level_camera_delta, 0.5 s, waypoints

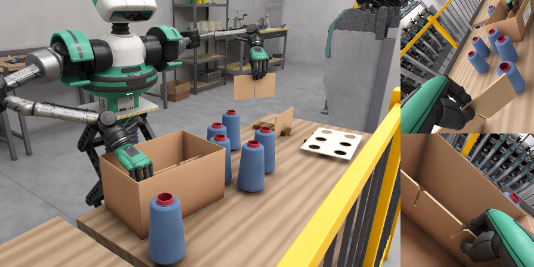R -168 508 852, 8 100 -3, 78 -8 -62, 0, tips 15 40 124, 21 55 125, 3 53 125, -13 51 121, -27 52 109. L 250 306 1477, 0 100 -5, -14 5 99, 0, tips 16 -39 124, 21 -54 125, 4 -52 125, -13 -50 121, -27 -51 109. Base. Camera 597, 0 37 93, 100 0 0

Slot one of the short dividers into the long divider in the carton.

R500500500t500514494i500491496m500497499r500499499l500500500 L436489391499537501500t502486495i499509497m500503499r501502499l500500500 B500500500
